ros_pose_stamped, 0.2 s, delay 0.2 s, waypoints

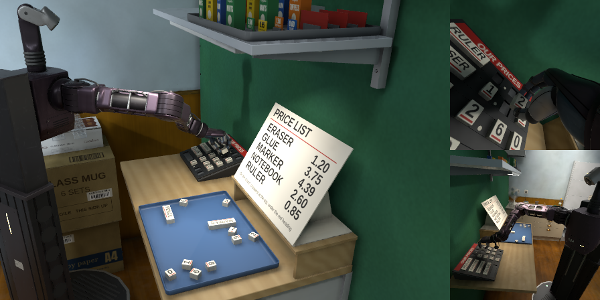R 514 -473 101, 19 -34 -92, 72 -59 37, 21, tips 13 22 104, 20 57 105, 5 56 105, -9 35 47, -18 35 43. Base. Camera -801 -1221 758, 80 45 -40, 49 -87 1
pose: {position: {x: 0.5137, y: -0.4727, z: 0.1012}, orientation: {x: 0.890, y: 0.409, z: 0.016, w: 0.200}}
gripper: {position: 0.0214}
thumb: {thumb_x: 0.0128, thumb_y: 0.0223, thumb_z: 0.1043}
index: {index_x: 0.0198, index_y: 0.0566, index_z: 0.1052}
middle: {middle_x: 0.0051, middle_y: 0.0562, middle_z: 0.1053}
ring: {ring_x: -0.0086, ring_y: 0.0351, ring_z: 0.0470}
little: {little_x: -0.0182, little_y: 0.0352, little_z: 0.0426}
base: {forward: 0.0000, left: 0.0000, turn_left: 0.000}

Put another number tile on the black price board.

pose: {position: {x: 0.5161, y: -0.4739, z: 0.0843}, orientation: {x: 0.886, y: 0.419, z: 0.012, w: 0.197}}
gripper: {position: 0.0075}
thumb: {thumb_x: 0.0138, thumb_y: 0.0350, thumb_z: 0.1003}
index: {index_x: 0.0194, index_y: 0.0503, index_z: 0.1032}
middle: {middle_x: 0.0053, middle_y: 0.0488, middle_z: 0.1024}
ring: {ring_x: -0.0079, ring_y: 0.0344, ring_z: 0.0476}
little: {little_x: -0.0176, little_y: 0.0343, little_z: 0.0435}
base: {forward: 0.0000, left: -0.0001, turn_left: 0.000}
